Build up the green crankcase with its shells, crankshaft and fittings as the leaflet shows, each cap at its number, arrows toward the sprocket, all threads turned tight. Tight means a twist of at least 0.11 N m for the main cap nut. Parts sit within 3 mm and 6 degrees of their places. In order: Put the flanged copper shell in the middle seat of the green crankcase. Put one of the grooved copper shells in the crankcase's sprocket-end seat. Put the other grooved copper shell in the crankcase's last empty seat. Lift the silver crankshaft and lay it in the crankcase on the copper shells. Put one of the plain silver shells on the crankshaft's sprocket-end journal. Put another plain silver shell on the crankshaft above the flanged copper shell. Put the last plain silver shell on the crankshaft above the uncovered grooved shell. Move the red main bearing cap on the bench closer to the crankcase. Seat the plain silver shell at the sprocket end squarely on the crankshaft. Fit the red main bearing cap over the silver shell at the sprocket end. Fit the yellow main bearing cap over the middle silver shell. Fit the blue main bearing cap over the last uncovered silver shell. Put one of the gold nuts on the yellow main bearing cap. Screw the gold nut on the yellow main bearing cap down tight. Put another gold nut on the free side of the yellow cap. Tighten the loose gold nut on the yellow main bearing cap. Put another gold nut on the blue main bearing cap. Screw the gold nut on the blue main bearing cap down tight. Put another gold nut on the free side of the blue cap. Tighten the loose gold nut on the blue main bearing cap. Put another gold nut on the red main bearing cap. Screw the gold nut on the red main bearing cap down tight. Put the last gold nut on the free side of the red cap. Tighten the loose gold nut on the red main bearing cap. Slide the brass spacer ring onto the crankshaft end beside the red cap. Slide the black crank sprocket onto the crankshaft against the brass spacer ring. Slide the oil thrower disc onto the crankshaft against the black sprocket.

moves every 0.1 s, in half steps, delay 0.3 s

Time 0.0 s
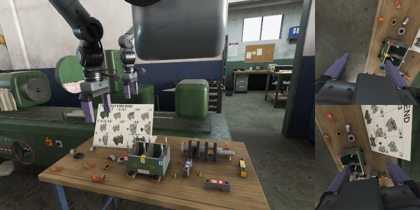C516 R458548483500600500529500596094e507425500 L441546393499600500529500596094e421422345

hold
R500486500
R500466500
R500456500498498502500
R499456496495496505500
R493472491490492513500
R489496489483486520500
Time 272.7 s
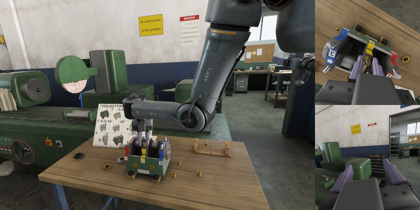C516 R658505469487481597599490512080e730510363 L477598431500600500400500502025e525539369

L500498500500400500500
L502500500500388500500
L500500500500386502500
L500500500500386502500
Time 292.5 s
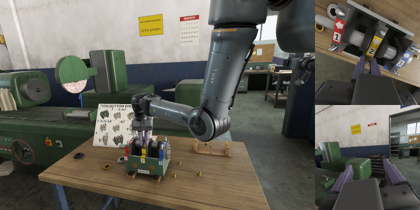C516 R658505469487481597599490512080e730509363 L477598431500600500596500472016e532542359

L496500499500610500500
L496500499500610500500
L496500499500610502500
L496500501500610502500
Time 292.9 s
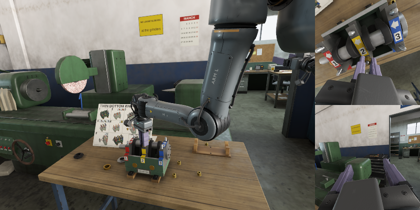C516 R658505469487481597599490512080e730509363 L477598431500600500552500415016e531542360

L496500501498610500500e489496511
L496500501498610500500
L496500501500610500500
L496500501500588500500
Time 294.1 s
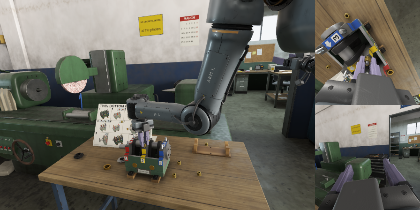C516 R658505469486481597599490512080e730509363 L477598431500600500409500459016e527540366

L496498503500514500500
L496498503500526500500
L496498503500518500500
hold
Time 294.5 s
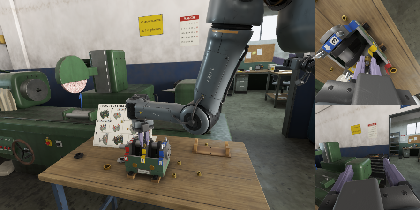C516 R658505469487481597599490512080e730509363 L477598431500600500406500466016e526540366

hold
L494498503502514502500
L494498503502528502500
L494498503502518502500
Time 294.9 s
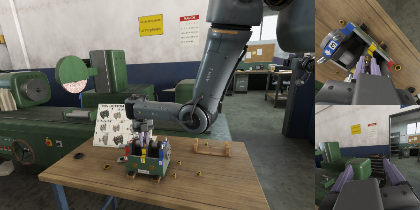C516 R658505469487481597599490512080e730509363 L477598431501600500403500475016e526539367

hold
L494498503500500500500
hold
L494498503502498502500
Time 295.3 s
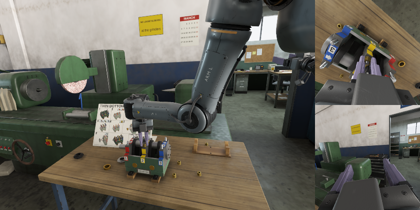C516 R658505469486481597599490512080e730509363 L477598431500600500401500488016e525539367

hold
hold
L493498505502514502500
L493498505502526502500
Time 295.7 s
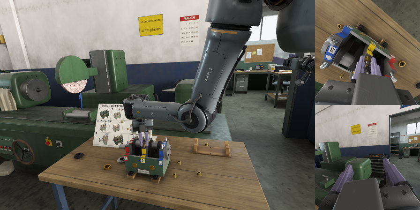C516 R658505469487481597599490512080e730509363 L477598431501600500401501489016e525539368

L493498505502518502500
hold
L493498505502500502500
hold
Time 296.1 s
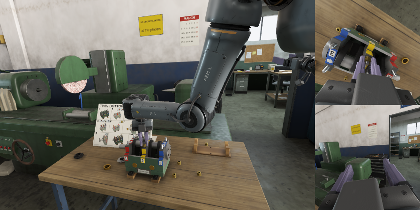C516 R658505469486481597599490512080e730509363 L477598431500600500400500501016e524539368

L493498505502502502500
L493498505502524502500
L493498505502544502500e490500497
L493498505502534502500
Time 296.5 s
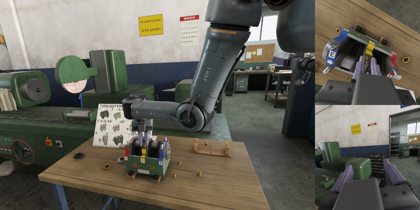C516 R658505469486481597599490512080e730509363 L477598431500600500400500503016e524538369

hold
hold
hold
L498498502500500500500
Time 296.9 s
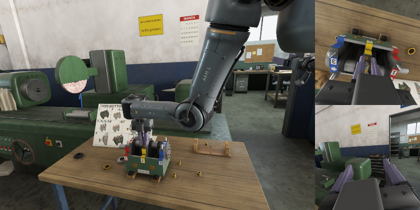C516 R658505469486481597599490512080e730510363 L477598431500600500404500527016e523538369

hold
hold
hold
L500500500500500500500
hold
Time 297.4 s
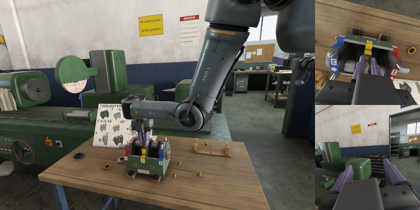C516 R658505469487481597599490512080e730510363 L477598431500600500404500527016e523538369

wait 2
L498500502500500500510
L496498503500498502509
L493498505502496502500
hold
